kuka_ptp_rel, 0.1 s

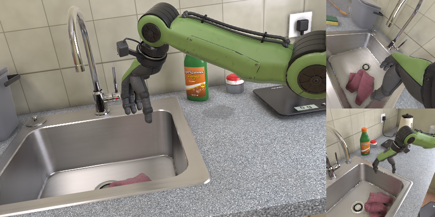R joints 27 15 86 -84 37, 605 -294 124, -1 14 -99, 79 -61 -10, 80, tips 15 -1 124, 21 94 125, 4 94 125, -13 95 121. Torso joints 886. Camera 312 264 400, 35 -85 -40, -94 -33 -12

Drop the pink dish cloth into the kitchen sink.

PTP_REL {A1 -0.27, A2 0.05, A3 1.03, A4 -0.71, A5 0.02}
GRIP(80.0)
